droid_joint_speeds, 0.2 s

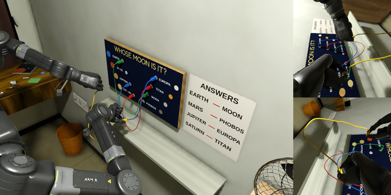R joints 56 25 -63 113 21 -72 -10, 518 -17 972, 67 -25 -70, 36 93 1, 1, tips 15 35 124, 16 58 125, 7 45 63, -10 43 56, -22 42 51. L joints 124 50 -125 122 46 -38 16, 517 165 1073, 67 26 -70, -38 93 -1, 1, tips 14 -35 124, 17 -57 125, 7 -45 63, -10 -42 56, -22 -42 51. Torso joints 314. Base. Camera 17 -720 1695, 57 60 -57, 73 -68 0

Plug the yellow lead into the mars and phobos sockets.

[0.33, -0.12, -0.03, -0.41, 0.75, 0.51, -0.70, 1.00, 0.002, 0.019, -0.006, 0.002, -0.017, -0.010, 0.000, 0.000, 0.000, 0.000, 0.000, 0.000, 0.000, 0.000, 0.000, 0.27, -0.18, -0.09, -0.46, 1.37, 0.75, -1.52, 1.00, 0.000, 0.000, 0.000, 0.000, 0.000, 0.000, 0.000, 0.000, 0.000, 0.000, 0.000, 0.000, 0.000, 0.000, 0.000, 0.000, 0.000, 0.000, 0.00]
